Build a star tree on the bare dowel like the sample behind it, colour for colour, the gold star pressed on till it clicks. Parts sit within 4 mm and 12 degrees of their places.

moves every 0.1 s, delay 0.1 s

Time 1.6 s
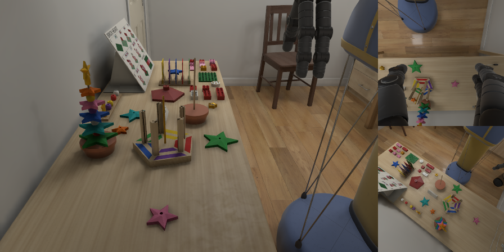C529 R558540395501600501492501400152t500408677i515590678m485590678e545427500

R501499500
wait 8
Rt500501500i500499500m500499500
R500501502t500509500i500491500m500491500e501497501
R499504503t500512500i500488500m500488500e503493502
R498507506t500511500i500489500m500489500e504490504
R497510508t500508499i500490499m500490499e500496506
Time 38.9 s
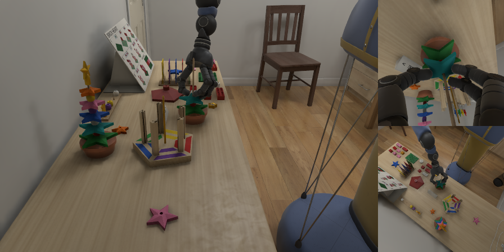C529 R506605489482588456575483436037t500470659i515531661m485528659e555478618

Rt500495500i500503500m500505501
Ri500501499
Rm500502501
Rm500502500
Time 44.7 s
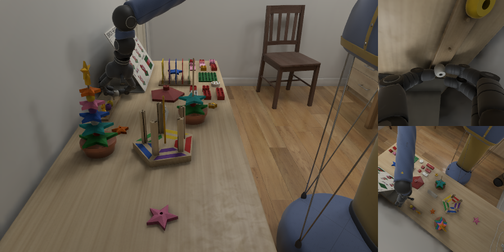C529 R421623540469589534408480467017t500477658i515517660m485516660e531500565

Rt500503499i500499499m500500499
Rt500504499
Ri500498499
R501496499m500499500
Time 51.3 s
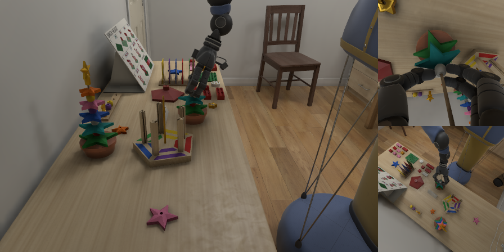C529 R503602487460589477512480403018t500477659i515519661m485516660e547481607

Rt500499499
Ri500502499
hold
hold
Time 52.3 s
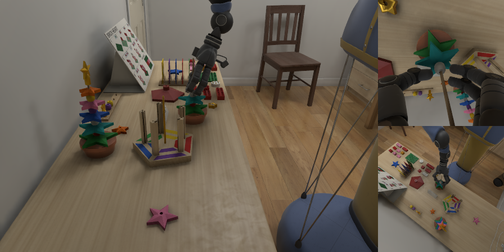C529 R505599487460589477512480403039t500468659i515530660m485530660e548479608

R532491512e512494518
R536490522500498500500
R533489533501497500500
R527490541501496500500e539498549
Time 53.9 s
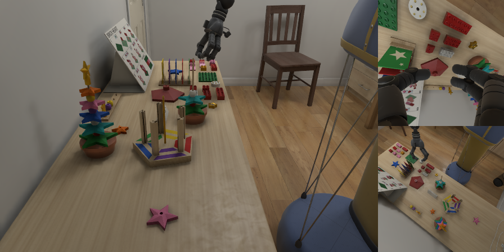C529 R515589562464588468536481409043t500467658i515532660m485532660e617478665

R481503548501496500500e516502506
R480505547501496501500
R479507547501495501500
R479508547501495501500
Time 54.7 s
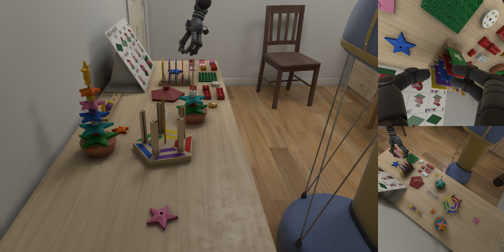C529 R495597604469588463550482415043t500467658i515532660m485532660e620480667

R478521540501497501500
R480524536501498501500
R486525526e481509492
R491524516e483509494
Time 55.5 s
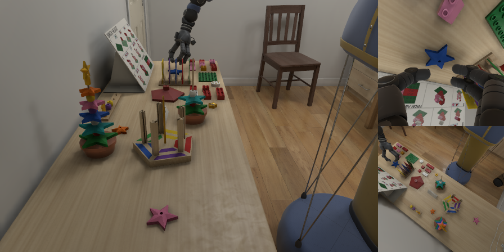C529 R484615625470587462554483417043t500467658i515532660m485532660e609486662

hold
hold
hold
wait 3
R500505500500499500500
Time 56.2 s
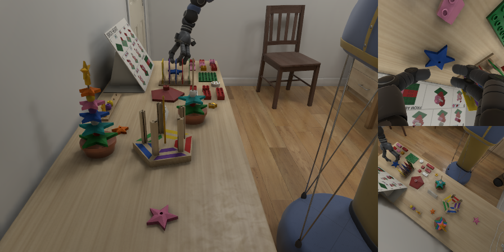C529 R484616624469587462553483417043t500467658i515532660m485532660e609486662

R499513500500498500500
R499516500
R500515500
R501511499
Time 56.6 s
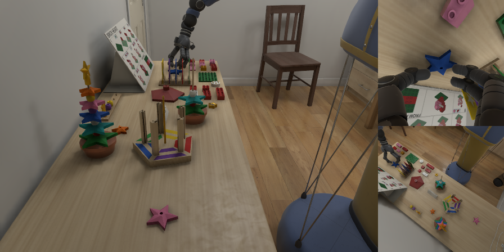C529 R483623625470587462555483418043t500467658i515532660m485532660e606489661

R501505499
R501501499
hold
hold
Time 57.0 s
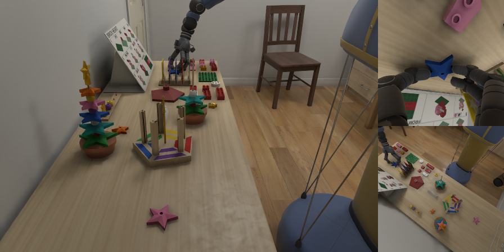C529 R483625625470587462555483418043t500467658i515532660m485532660e606490661

Rt500511500i500492500m500492500
R501499499t500513500i500488500m500488500
Ri500488500m500488500
Rt500500499i500500499m500502500
Rt500501497i500498497m500505499
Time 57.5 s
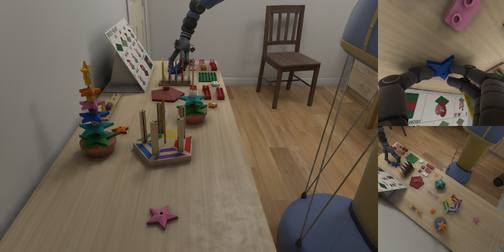C529 R483624625470587462555483418029t500473661i515528662m485521660e606490661

Rm500505499
Rt500504498i500496499m500499499
R501499499
hold
hold
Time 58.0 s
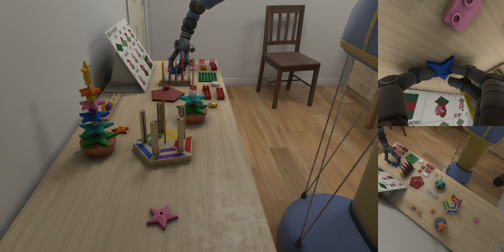C529 R483625625470587462555483418031t500473658i515529660m485525659e606490661

R501490498i500495499
R502479496
R503468491e505486503
R505460484500499500500
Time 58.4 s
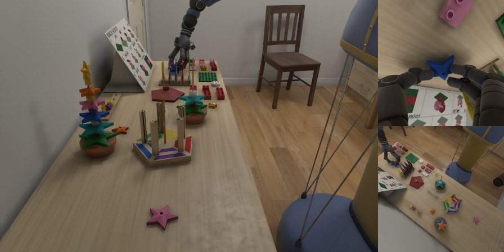C529 R484617623470587462555483418030t500474658i515528660m485524659e608486662

R507455477500498500500
R507454472500498500500
R507456467500497499500
R507459463499497499500e500486499
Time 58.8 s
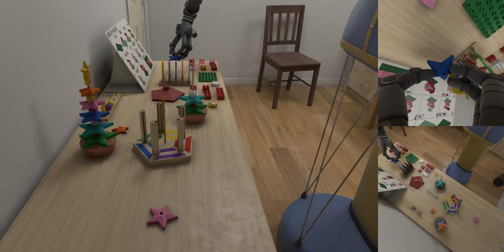C529 R487598612471587461557484420030t500474658i515528660m485524659e613480664

R506463459499497499500e498486499
R506468455500497500500e492489495
R506473451500496500500
R506477449
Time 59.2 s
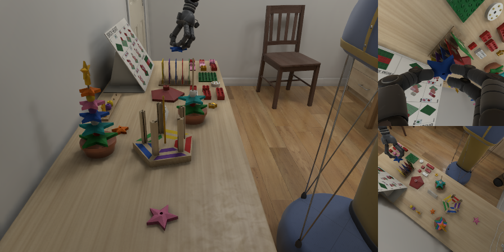C529 R489584592472587460561484422029t500474658i515528660m485524659e612474663

R506481449499497499500
R506483448499496500500e481493490
R506485447500497500500e481491490
R507485446500497500500e480492489
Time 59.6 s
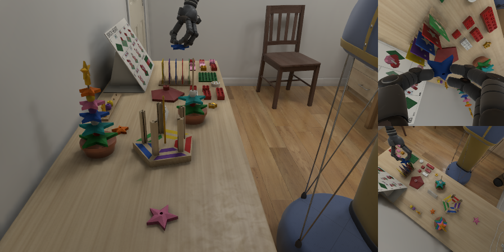C529 R492577570474587459564484425029t500474658i515528660m485524659e605470659

R508487446499497500500
R507485447499497500500
R509487447500497500500
R508486447500497500500i500496498e475493484
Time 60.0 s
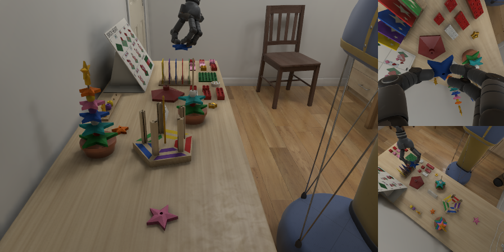C529 R495572546476587458567484428029t500474658i515528660m485524659e595468653

R509486447499496499500e475490483
R509486447499496500500e474491480
R509486447500497500500e474493480
R509484448500497500500e474491478
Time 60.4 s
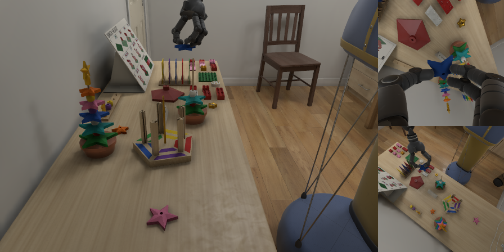C529 R499566523478587457571483431029t500474658i515527660m485524659e582463644

R510484449500497500500i500496498
R510484449500497500500
R510486450499498500500e475492474
R510487454499499500500
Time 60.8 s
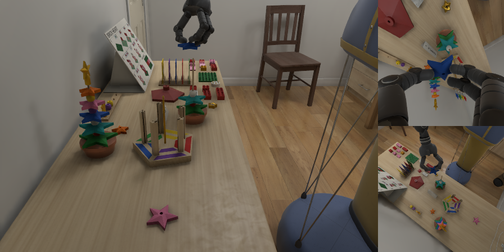C529 R503560501480587456573483434029t500474658i515527660m485524659e570458632

R508490464
R506495476
R504502487
R502506495
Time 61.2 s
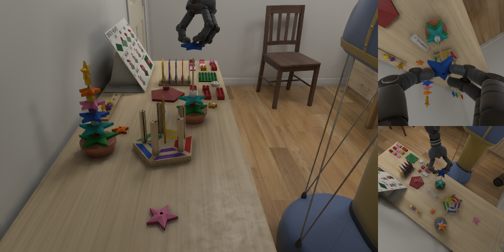C529 R505558489480587456573483434029t500474658i515527660m485524659e564456625

hold
R500500499
hold
hold
R501502498
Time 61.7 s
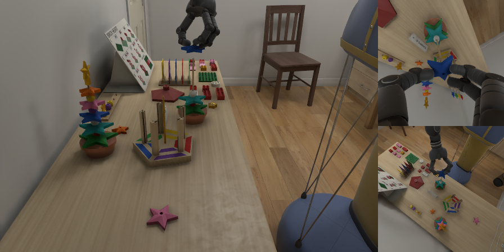C529 R505559489480587455573483434029t500474658i515527660m485524659e564458625

R501506498501500500500
R501511498
R501514498e498506500
R502513499e499507501
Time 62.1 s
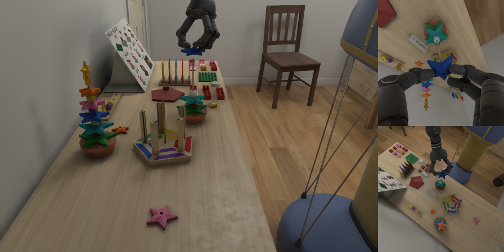C529 R505563489480588456573483434029t500474658i515527660m485524659e562459623

R502510499
R501513499
R500518499
R501523499
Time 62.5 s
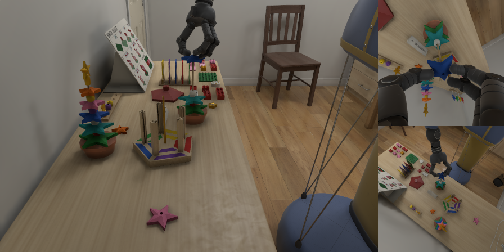C529 R505570489480588456573483434029t500474658i515527660m485524659e561464623

R501525499
R500526500e497515499
R501526499
R501525499i500496499
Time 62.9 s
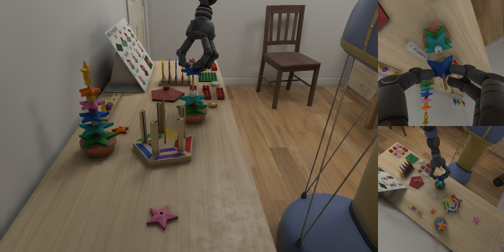C529 R505582489480588456573483434029t500474658i515527660m485524659e559470622

R501525499
R501521499
R501517499m500499500
R501511499
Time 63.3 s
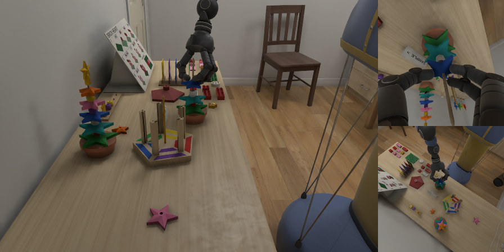C529 R505593489481588456573483434029t500474658i515527660m485524659e558478622

R501507499
hold
hold
R501499499
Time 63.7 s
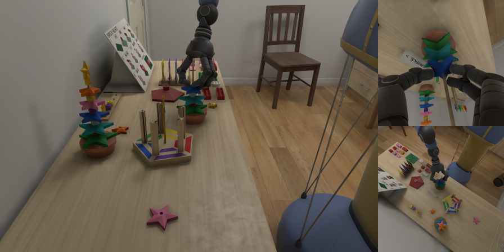C529 R505596489480588456573483434028t500474658i515527660m485523659e558479622

hold
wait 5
Rt500501500i500498499
Rt500500499i500499500
Rt500498500i500502500m500502500
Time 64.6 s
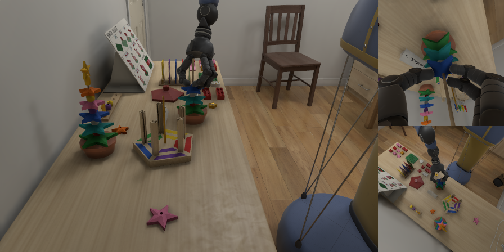C529 R505596489480587456573483434028t500474658i515527660m485523659e558479622

Rt500497500i500503500m500503500
Rt500495500i500505500m500505500
Rt500495500m500505500
Ri500501500
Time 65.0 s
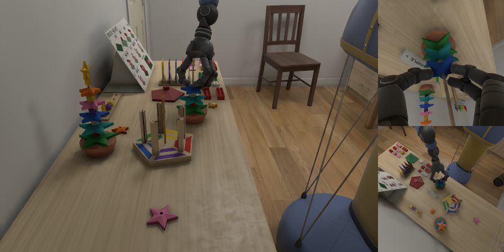C529 R505596489480587456573483434035t500471658i515530660m485527659e558479622

R501499499m500503501
Rt500499501
hold
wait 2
R501490498e501492501
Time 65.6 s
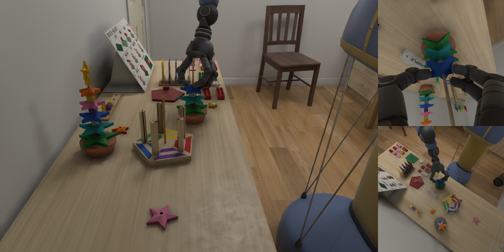C529 R505596489480587456573483434040t500468659i515531660m485530660e558479622

R500479497500501500500
R496471490500505500500
R492468483500509499500
R487471482501514499500
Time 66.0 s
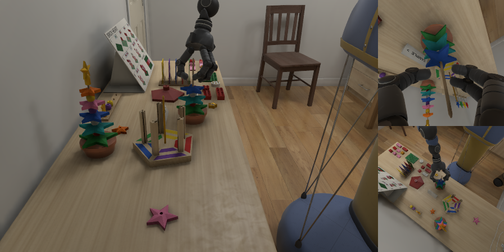C529 R503585485477587457568483429040t500468659i515531660m485530660e556473619

R482478484500517500500e487484479
R480483488500519500500e488488481
R479487493500519500500t500505500i500496500m500496500e489493482
R477491497500519500500t500506500i500495500m500495500
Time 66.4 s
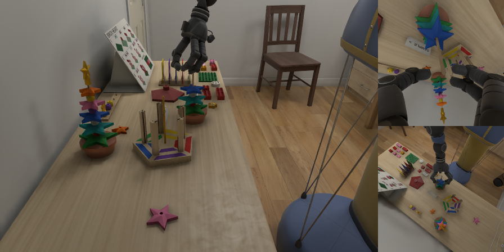C529 R494577480467588465546482413039t500468659i515530660m485530660e551467610

R476494499500519500500i500495500
R475496501500519500500t500503500i500496500m500496500
R476499502500519500500t500499499i500499500m500499500
R476501504500519500500t500500499i500498500m500499500e489500480
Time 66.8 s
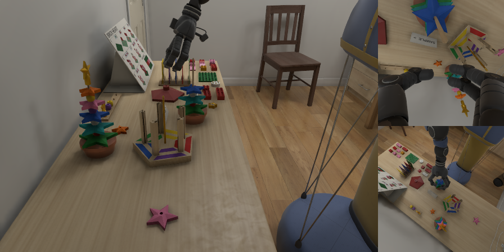C529 R482576481459588475518482403029t500474659i515525660m485525660e546466602

R476502505501519500500m500499500e489499479
R477503506501518500500t500502499i500497499m500497499e489502479
R477505506500519500500t500501500i500499500m500499500e490505481
R478506506500519500500t500502500i500498500m500498500e490506480
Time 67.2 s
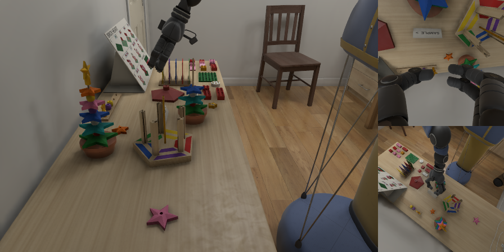C529 R471578485455588488490482402026t500474658i515523659m485523659e541466593

R478507507500519500500t500500501i500501501m500501501e490506479
R478507507500519500500t500500501
R478508508501519501500
R479509508501519501500i500501500
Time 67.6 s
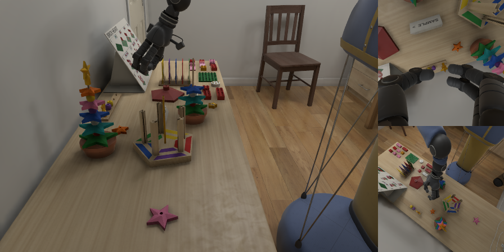C529 R461582489454589501462482409027t500474659i515524660m485524660e537469583

R479509507500519500500
R479509507500518500500
R479510507500518500500
R479511508500519501500e491512472
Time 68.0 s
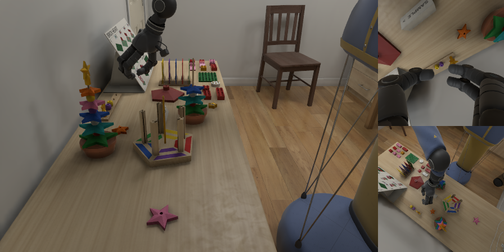C529 R451587493456589514438481424027t500474659i515524660m485524660e533474573

R480512508500519501500e491504467
R480512507500519500500e492501464
R480511507500519500500e493506465
R481512508500519501500e493511465
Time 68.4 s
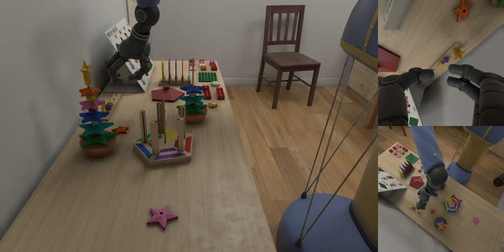C529 R441593497463589526418481446027t500474659i515524660m485524660e530475558

R481513508500518501500e494510463
R480513508500518501500e494516460
R480513507500518501500e495523459
R478518508500518501500
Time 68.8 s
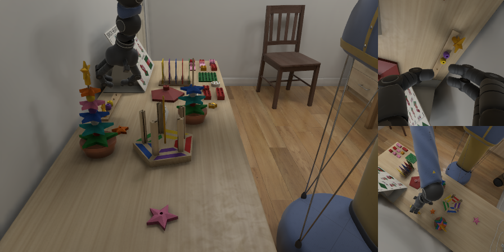C529 R432600501471589535406481471027t500474659i515524660m485524660e528481542

R476520508500517501500e499543453
R479522508500512500500e502541455
R484522506500506501500e503534462
R491517503501502502500e503526474
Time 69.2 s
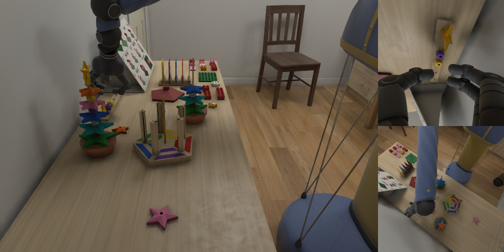C529 R423610504479590539402481490027t500474659i515524660m485524660e528496525

R498513501
R501507500
hold
R501499499500500500500
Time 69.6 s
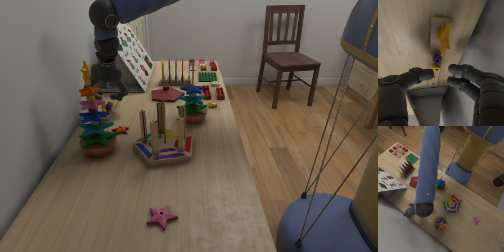C529 R422614505478589540402480490027t500474659i515524660m485524660e528499523

hold
hold
hold
R502498500
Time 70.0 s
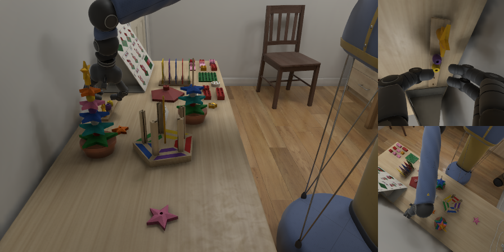C529 R422614505478589540402481491027t500474659i515524660m485524660e528499522

R503501500
R504509500
R504515500
R503517500
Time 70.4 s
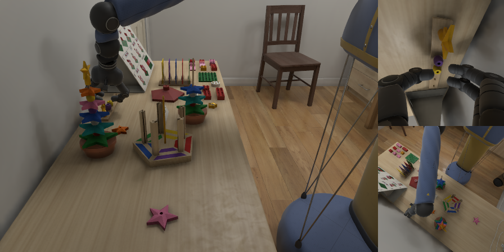C529 R422618505478589540402481491027t500474659i515524660m485524660e529502522

R502514500t500508500i500492500m500492500
R502509499t500501500i500499500m500499500
R501504500t500503499i500498499m500498499
R502501500t500503500i500495500m500495500
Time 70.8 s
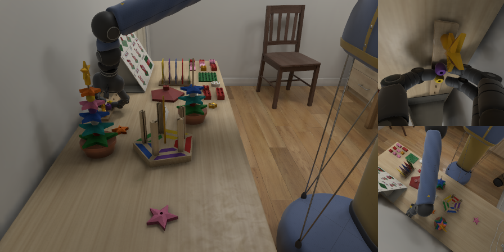C529 R422623505479589540402481491021t500477659i515521660m485521660e530506520

Rt500503500i500495500m500495500
Rt500503500i500495500m500495500
Rt500500499i500499499m500500499
Rt500502498i500498498m500500499
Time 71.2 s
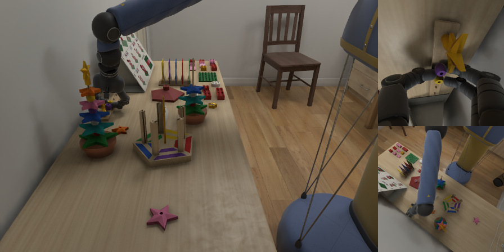C529 R422623505478589540402480491015t500480659i515518661m485516660e529506521

Rt500503498i500497498m500499499
hold
Rm500498500
Rt500503499i500496499
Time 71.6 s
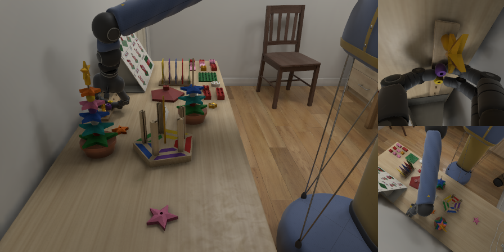C529 R422623505478589540402481491014t500480658i515518660m485515659e529506521

hold
R502498500
Rt500504499m500499500
hold
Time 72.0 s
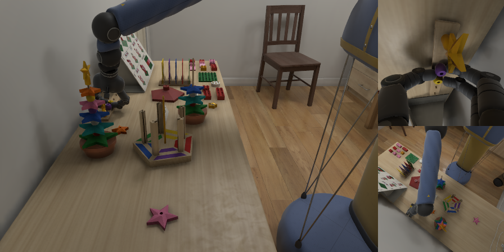C529 R423623505478589540402481491013t500480658i515518660m485514659e529506521

hold
hold
R502490500
R503480500
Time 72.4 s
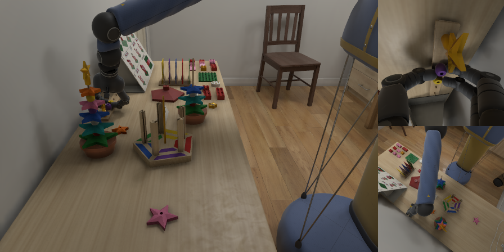C529 R423622505478589540402481491013t500481659i515518660m485514659e529505522

R508472503500498500500
R514468504500496500500
R520467503500492500500
R526466498500487499500
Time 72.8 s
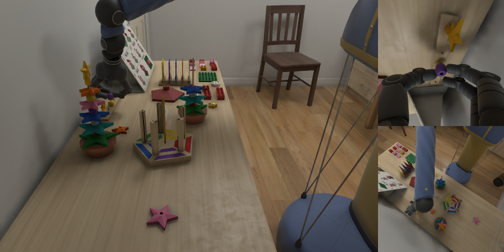C529 R428609507475589538403480484013t500481659i515518660m485514659e527492538

R530466494500484499500
R533468492500482499500e504459537
R535471490500482499500e506450527
R537472489500482499500e508458527
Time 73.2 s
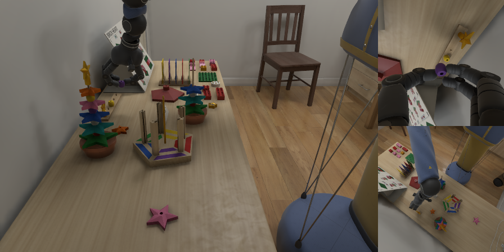C529 R441595504465589531411479459013t500481659i515518660m485514659e529473556

R538474489500481499500e509472531
R537475489500481499500e510477531
R538477489500482499500e511478529
R538477488500482499500e511480526
